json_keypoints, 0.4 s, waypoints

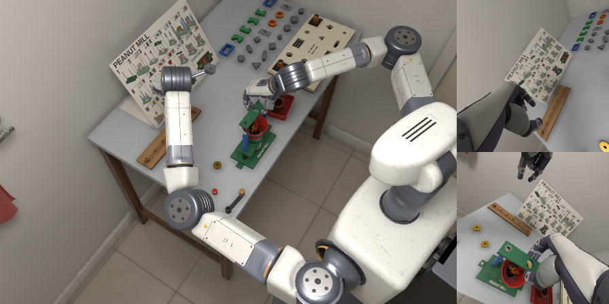R 560 -140 231, 0 0 -100, 98 18 0, 27, tips 15 25 124, 24 68 125, 6 68 125, -10 43 56, -22 42 51. L 727 43 304, 0 1 -100, -94 33 0, 15, tips 15 -25 125, 15 -68 125, 6 -43 74, -10 -40 66, -21 -40 59. Base. Camera 45 480 1268, 38 -36 -85, -71 -70 -2
{"right": {"points": [560.2, -140.9, 351.1, 537.1, -144.6, 231.0, 583.6, -135.9, 231.1], "thumb": [14.8, 25.3, 124.2], "index": [23.5, 67.6, 125.1], "middle": [6.1, 67.7, 125.1], "ring": [-10.4, 42.5, 55.9], "little": [-22.2, 42.0, 51.0]}, "left": {"points": [726.3, 42.3, 423.9, 710.1, 48.8, 303.8, 743.6, 37.1, 303.9], "thumb": [15.3, -25.4, 124.6], "index": [15.3, -68.3, 125.1], "middle": [6.3, -43.4, 74.1], "ring": [-9.8, -39.9, 66.1], "little": [-21.1, -39.5, 59.0]}, "base": [0.0, 0.0, 0.000]}

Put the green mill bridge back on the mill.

{"right": {"points": [561.2, -142.6, 340.9, 545.0, -146.1, 221.0, 576.7, -139.9, 220.9], "thumb": [15.5, 39.2, 120.7], "index": [23.2, 60.5, 123.0], "middle": [5.7, 60.7, 122.7], "ring": [-10.6, 42.7, 55.5], "little": [-21.6, 41.7, 51.0]}, "left": {"points": [727.0, 43.5, 423.3, 710.7, 50.0, 303.3, 744.3, 38.3, 303.4], "thumb": [15.2, -25.5, 124.6], "index": [14.7, -68.8, 125.5], "middle": [6.3, -43.6, 74.4], "ring": [-9.9, -40.0, 65.6], "little": [-20.7, -39.5, 59.1]}, "base": [-0.1, -0.1, 0.000]}
